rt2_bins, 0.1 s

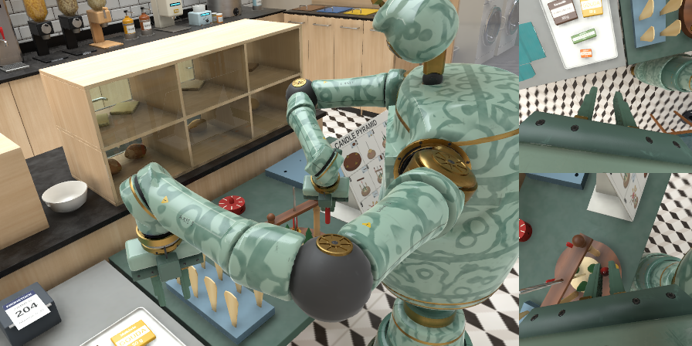R 272 -106 190, 3 -49 -87, -100 -5 0, 12. L 460 406 322, 5 -7 -100, -82 -58 0, 30. Base. Camera 129 901 853, 27 -84 -48, -96 -27 -7

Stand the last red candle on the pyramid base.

0 126 128 113 128 128 132 254 128 128 128 128 128 128 185 128 128 128
